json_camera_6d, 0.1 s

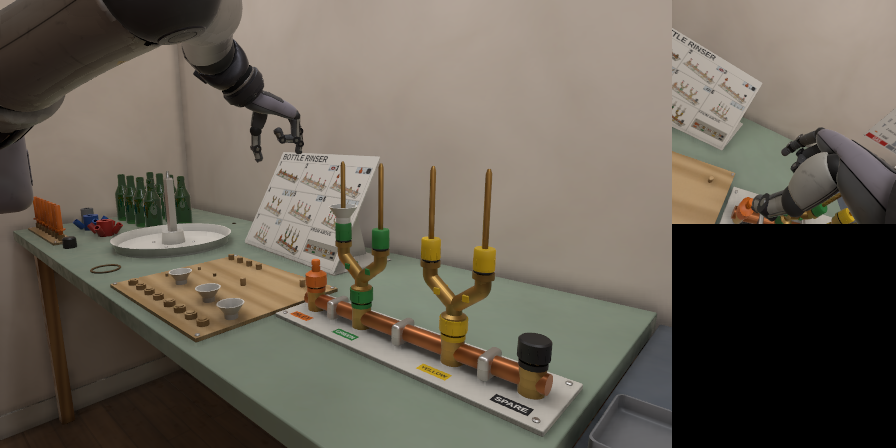R -96 -122 762, 0 85 52, 89 -24 38, 39, tips 13 4 104, 13 74 105, 5 37 62, -8 34 56. Base. Camera 318, -1 -98 -20
{"arm": {"position": [-0.096, -0.122, 0.762], "rotation": [-0.452, -0.464, 0.762, 0.892, -0.236, 0.385], "gripper": 0.039, "thumb": [0.013, 0.004, 0.104], "index": [0.013, 0.074, 0.105], "middle": [0.005, 0.037, 0.062], "ring": [-0.008, 0.034, 0.056]}, "base": [0.000, 0.000, 0.000]}

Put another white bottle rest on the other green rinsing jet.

{"arm": {"position": [-0.142, -0.108, 0.806], "rotation": [-0.581, -0.456, 0.674, 0.811, -0.260, 0.524], "gripper": 0.039, "thumb": [0.013, 0.004, 0.104], "index": [0.013, 0.074, 0.105], "middle": [0.005, 0.037, 0.062], "ring": [-0.008, 0.034, 0.055]}, "base": [0.000, 0.000, 0.000]}
